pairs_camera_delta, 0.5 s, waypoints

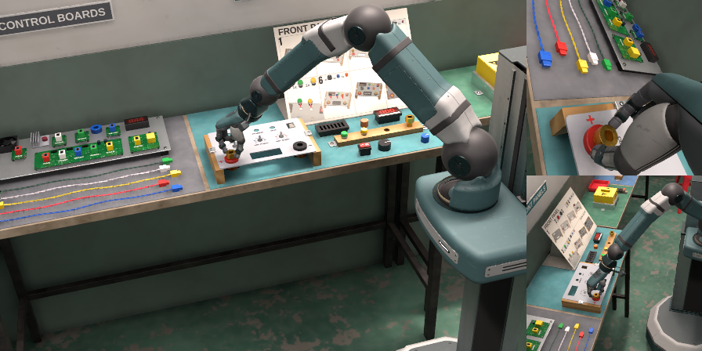R -84 -64 1965, 5 83 56, -80 -29 52, 14, tips 18 29 124, 15 70 125, 6 45 70. Base. Camera 1117, -6 -83 -56

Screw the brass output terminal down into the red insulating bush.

position x=+0 y=+0 z=+0 rotation rx=-0.1 ry=+0.0 rz=+0.0 grip=-14 thumb thumb_x=-14 thumb_y=+12 thumb_z=+0 index index_x=+14 index_y=-11 index_z=-1 middle middle_x=+0 middle_y=+0 middle_z=-1
